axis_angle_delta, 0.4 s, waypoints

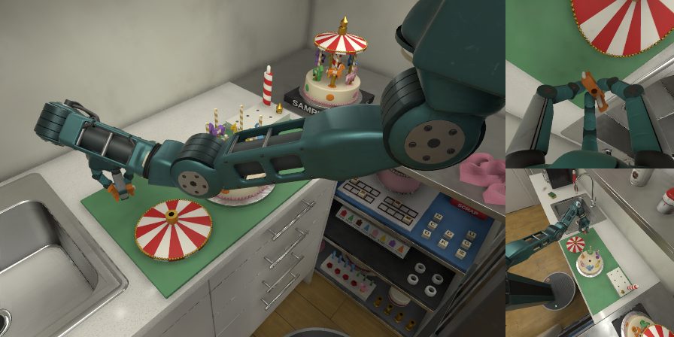R 599 221 91, 6 -2 -100, -24 97 -3, 16, tips 0 -16 151, 19 11 153, -9 5 152. Base. Camera -10 409 654, 52 -54 -66, -71 -70 2

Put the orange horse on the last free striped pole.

position: 0.1 -0.1 0.5; rotation: 0.43 -0.62 -0.66 0.7; gripper: 0.1; thumb: 0.0 0.2 0.0; index: -0.7 -0.4 -0.3; middle: 0.4 -0.2 -0.2
base: 0.0 0.0 0.0
